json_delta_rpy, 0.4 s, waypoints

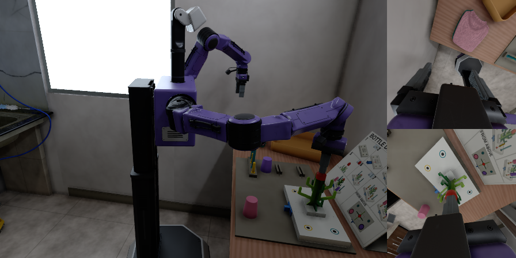R 564 -367 209, 2 -1 -100, 78 -62 2, 0. L 423 405 292, 1 0 -100, 0 -100 0, 94. Base. Camera 71 -1102 639, 4 93 -37, 100 -3 3

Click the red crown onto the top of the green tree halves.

{"right": {"position": {"x": 2.0, "y": -2.6, "z": -25.3}, "rotation": {"roll": 0.2, "pitch": 1.0, "yaw": 0.1}, "grip": 0.01}, "left": {"position": {"x": 4.5, "y": -2.6, "z": -0.2}, "rotation": {"roll": 0.2, "pitch": 0.3, "yaw": 0.0}}}
